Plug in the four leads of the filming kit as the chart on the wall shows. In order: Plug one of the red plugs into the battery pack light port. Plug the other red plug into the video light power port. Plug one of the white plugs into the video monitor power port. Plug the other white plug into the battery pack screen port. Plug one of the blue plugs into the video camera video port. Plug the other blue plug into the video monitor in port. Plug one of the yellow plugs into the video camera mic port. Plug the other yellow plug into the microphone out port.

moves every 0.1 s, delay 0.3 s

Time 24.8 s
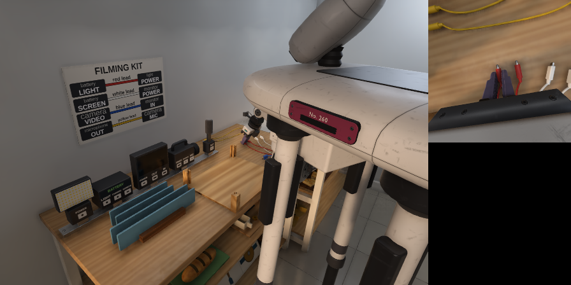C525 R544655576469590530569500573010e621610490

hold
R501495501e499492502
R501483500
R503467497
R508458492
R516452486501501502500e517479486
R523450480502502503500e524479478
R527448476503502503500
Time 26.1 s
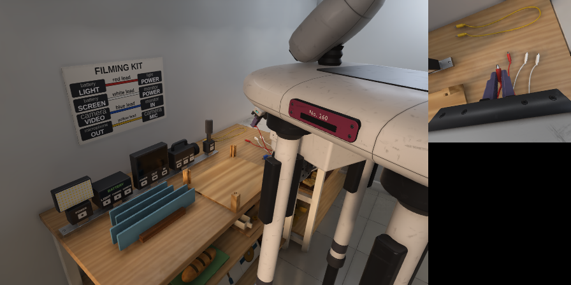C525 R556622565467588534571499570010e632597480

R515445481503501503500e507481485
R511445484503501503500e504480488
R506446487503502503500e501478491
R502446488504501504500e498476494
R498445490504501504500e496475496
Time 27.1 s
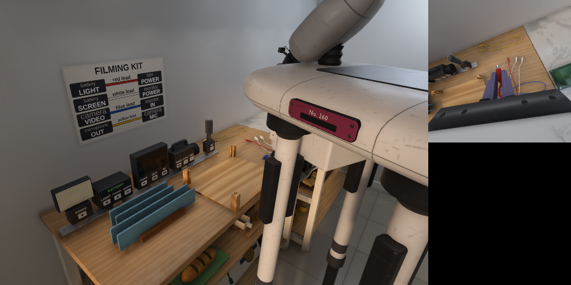C525 R568565548459579546575500566010e638574466

R472476482e490482502
R468482480501498501500e490483502
R463487478500497500500e488486506
R460492477500497500500e485494516
R457495476500497500500e483495519
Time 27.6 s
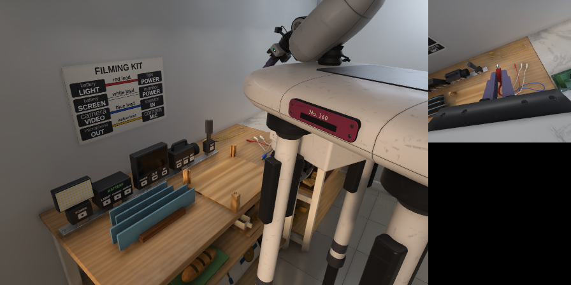C525 R558546541456575549575500566010e633562467

R457496475499497500500e482491516
R456496474499497499500e478492520
R457496474499497499500e476491520
R458497476499497500500e476491518
R462496478500497500500e474494519
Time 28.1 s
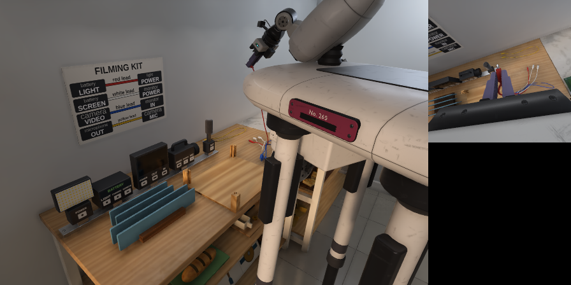C525 R537542529454576547572500570010e625557473

R470497482500498500500e478496516
R479499488e485495508
R490499494500499500500e493496502
R496499498500499500500e498499501
hold
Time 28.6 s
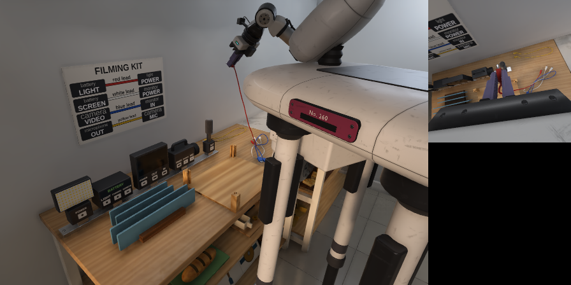C525 R517540517453577544568500573010e612553483

hold
hold
R501500500
hold
hold
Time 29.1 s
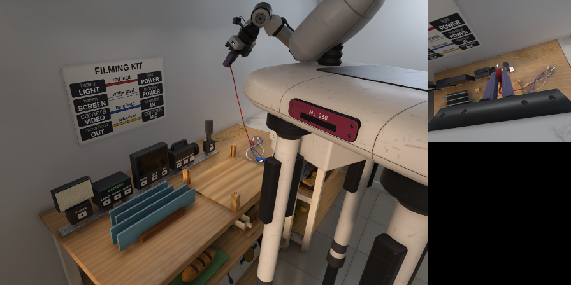C525 R514539515453577544568500574010e610552483

R503491504502501502500
R506481508504502503500
R508472511505503505500
R509468512506504506500e497497500
R511467514507504506500e495501504
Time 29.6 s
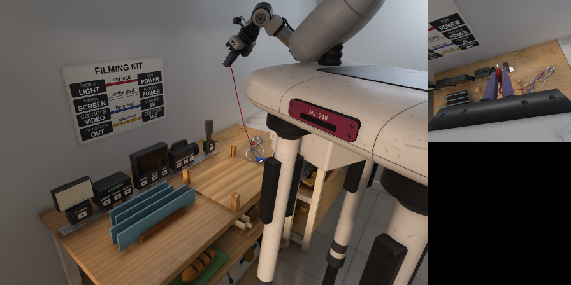C525 R514538516452576544568500573010e611552483

R511467514507504506500
R511466515507504506500
R510465514508504506500
R511466514507504506500
R511466514507504507500e496495500
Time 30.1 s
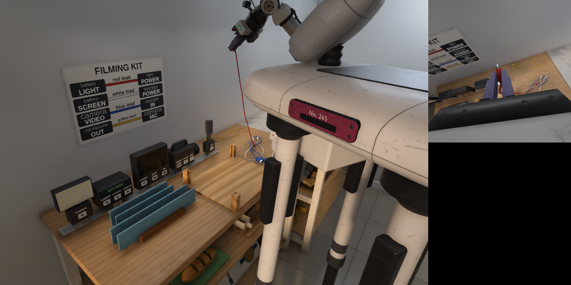C525 R520523522449566555572499569010e609551483

R511466514507505507500e493498504
R511466514508505506500
R511466514507504506500
R511467512507504506500e493495501
R509473510506503505500e490499506
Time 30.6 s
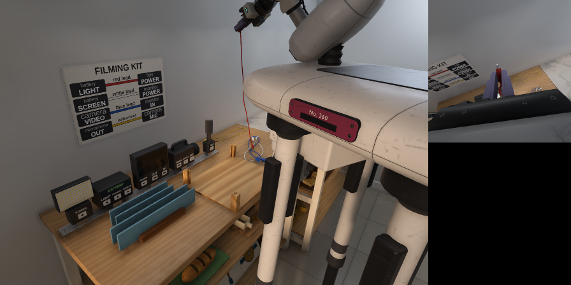C525 R525505530446552566577499563010e607548483

R506481508505502504500e492500505
R503490505
R501496501501501501500
hold
R500501500
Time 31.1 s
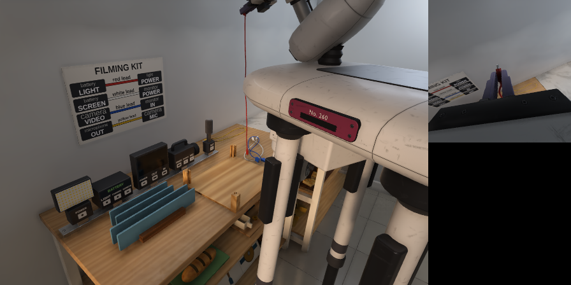C525 R530490536446540574581500559010e603546484

hold
hold
hold
hold
hold
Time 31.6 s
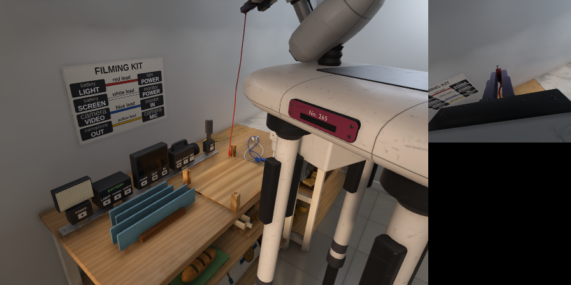C525 R531489536447539575581500558010e603546484

hold
hold
hold
hold
hold
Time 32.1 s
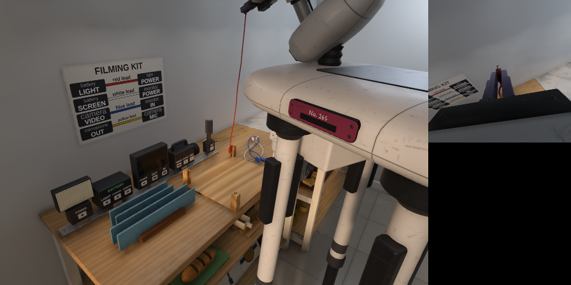C525 R530489536447539575581500558010e603546484

hold
hold
hold
hold
hold
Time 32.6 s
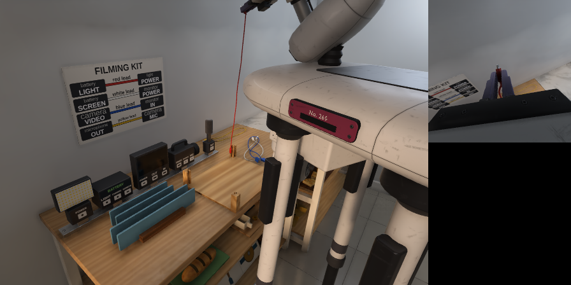C525 R530489536447539575581500558010e603546484

hold
hold
hold
hold
hold
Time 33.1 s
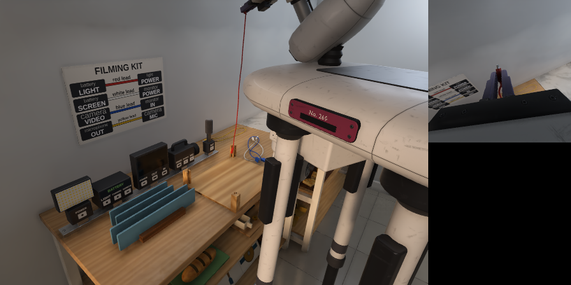C525 R530489536447539575581500558010e603546484

hold
hold
hold
hold
hold
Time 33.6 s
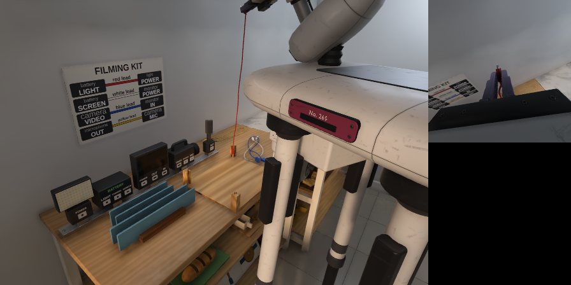C525 R530489536447539575581500558010e603546484

hold
hold
hold
hold
hold
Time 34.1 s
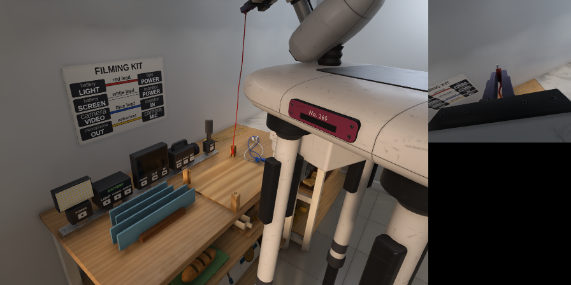C525 R530489536447539575581500558010e603546484

hold
hold
hold
hold
hold
